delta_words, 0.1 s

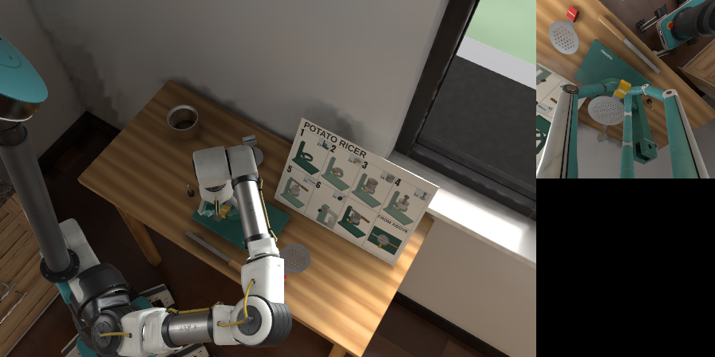R -140 1315 625, 0 100 10, -91 -4 42, 12, tips 0 -21 198, 4 7 196, -3 7 196. Base. Camera 1500, -1 88 48, 100 1 0

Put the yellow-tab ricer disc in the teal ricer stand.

R left 14 down 32 away 7 tipaway 1 cw 8 open 27t500535487i469477480m532476479 B500500500
